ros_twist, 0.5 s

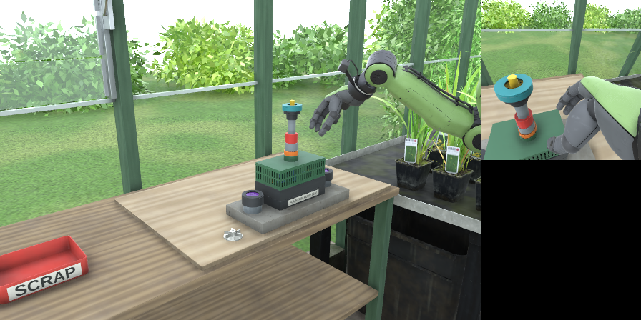R 469 -279 235, 43 25 -87, 50 -86 0, 50, tips 15 14 124, 24 79 125, 6 79 125, -10 40 66. Base. Camera 219 758 486, 40 -86 -31, -91 -42 -2

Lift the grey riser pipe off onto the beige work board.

twist: {linear: {x: 0.034, y: 0.002, z: -0.017}, angular: {x: 0.00, y: 0.00, z: 0.05}}
gripper: {position: 0.043}
thumb: {thumb_x: 0.000, thumb_y: 0.014, thumb_z: -0.002}
index: {index_x: 0.000, index_y: -0.005, index_z: 0.000}
middle: {middle_x: 0.000, middle_y: -0.006, middle_z: -0.002}
ring: {ring_x: 0.000, ring_y: 0.000, ring_z: -0.003}
cmd_vel: {linear: {x: 0.000, y: 0.000}, angular: {z: 0.000}}
